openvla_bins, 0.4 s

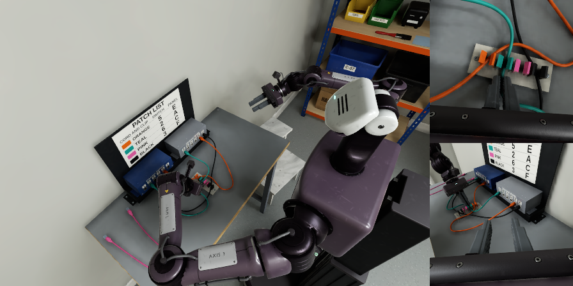R 174 -167 1086, -85 49 16, -30 -72 63, 30. L -77 192 1080, 30 19 93, 87 33 -35, 4. Base. Camera 965, -6 -64 -76

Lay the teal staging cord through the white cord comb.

128 128 128 128 128 128 69 130 138 120 134 100 92 0 128 128 128
